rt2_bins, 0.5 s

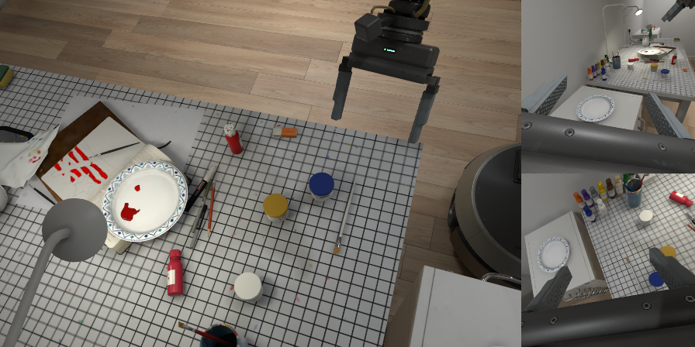R 413 -545 367, 67 -6 -74, -19 -98 -9, 110. L 471 41 329, 41 -90 -10, -87 -36 -33, 110. Camera 798 -505 919, -41 -28 -87, -32 93 -15

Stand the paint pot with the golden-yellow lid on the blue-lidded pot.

0 134 75 53 122 131 78 0 128 128 128 128 128 128 0
